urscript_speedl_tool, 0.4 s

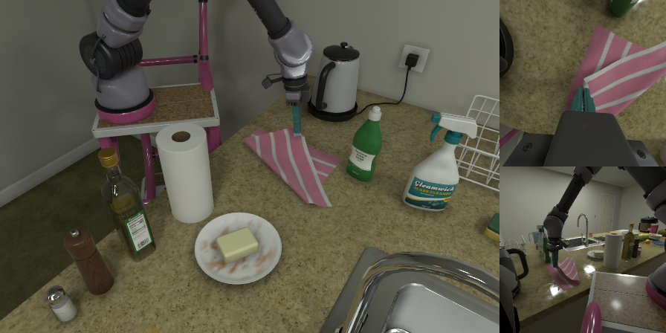R 144 610 882, 13 99 -5, -31 -1 -95, 2. Camera 683, 0 66 76, 100 0 0

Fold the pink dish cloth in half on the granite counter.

speedl(in_tool([-0.169, 0.000, -0.132, 0.10, 0.01, -0.69]), a=5)
rq_move(254)
